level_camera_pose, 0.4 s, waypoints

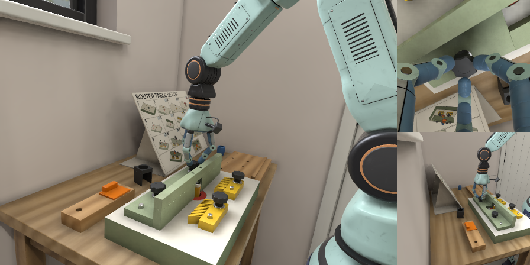R 9 237 659, -1 100 0, -100 -1 -8, 26, tips 0 -21 147, 19 10 147, -18 11 147. Base. Camera 312, 2 23 97, 99 -10 0
R502559415499600500400499492026t500500500i500500500m500500500 B500500500

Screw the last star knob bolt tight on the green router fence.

R502560415499600500438499578026t500501500i499500501m499499500
